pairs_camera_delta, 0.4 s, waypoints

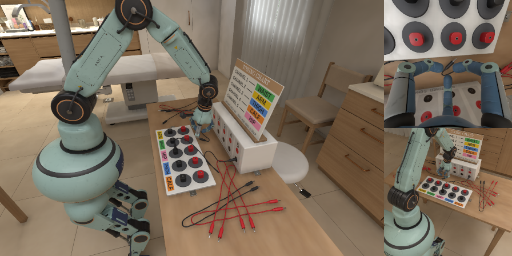R 33 22 925, -12 71 69, 27 -65 71, 21, tips 0 -18 133, 16 10 133, -16 9 133. Base. Camera 612, -2 -82 -57

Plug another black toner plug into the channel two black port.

position x=+4 y=+6 z=+1 rotation rx=+1.2 ry=-7.7 rz=-2.4 grip=-1 thumb thumb_x=+0 thumb_y=+0 thumb_z=+1 index index_x=+0 index_y=-1 index_z=-1 middle middle_x=-1 middle_y=+0 middle_z=+0 | base forward=+0 left=+0 turn_left=+0.0
